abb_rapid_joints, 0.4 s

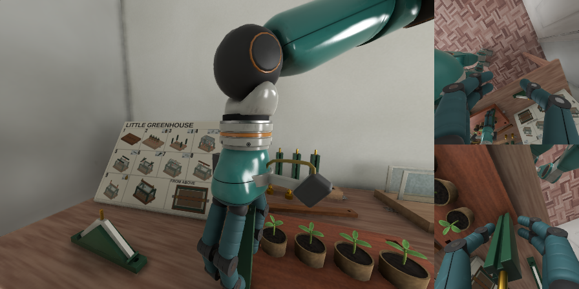R joints 109 58 -103 127 93 -64 -30, 338 -128 74, 0 0 -100, -46 89 0, 38, tips 0 -28 146, 12 27 146, -12 27 146. L joints 115 89 -72 123 -57 100 77, 316 255 311, -1 0 -100, 97 26 0, 45, tips 0 32 146, 12 -31 147, -12 -31 147. Torso joints 481. Base. Head -22 8. Camera 194 -35 246, 92 -37 -14, -37 -93 0
T_ROB_R: MoveAbsJ [108.5,58.0,-102.9,127.3,93.3,-63.7,-29.7], vmax, fine, tool0;
T_ROB_R: g_MoveTo 37.6;
T_ROB_R: Set_thumb [0.0,-28.1,145.6];
T_ROB_R: Set_index [11.5,26.5,146.5];
T_ROB_R: Set_middle [-11.5,26.6,146.0];
T_ROB_L: MoveAbsJ [115.3,89.3,-72.4,123.3,-56.5,99.9,77.4], vmax, fine, tool0;
T_ROB_L: g_MoveTo 45.2;
T_ROB_L: Set_thumb [0.0,31.5,145.6];
T_ROB_L: Set_index [11.5,-30.6,146.6];
T_ROB_L: Set_middle [-11.5,-30.9,146.9];
Set_torso [480.8];
Set_base [0.0,0.0,0.0];
Set_head [-21.9,8.0];

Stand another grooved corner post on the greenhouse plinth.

T_ROB_R: MoveAbsJ [109.8,58.9,-101.8,127.6,95.4,-64.8,-30.5], vmax, fine, tool0;
T_ROB_R: Set_thumb [0.0,-27.3,144.9];
T_ROB_R: Set_index [11.5,26.5,146.7];
T_ROB_R: Set_middle [-11.5,26.5,145.9];
T_ROB_L: g_MoveTo 45.5;
T_ROB_L: Set_thumb [0.0,31.7,145.6];
T_ROB_L: Set_index [11.5,-31.2,146.6];
T_ROB_L: Set_middle [-11.5,-31.1,146.9];
Set_base [-0.1,-0.2,0.0];
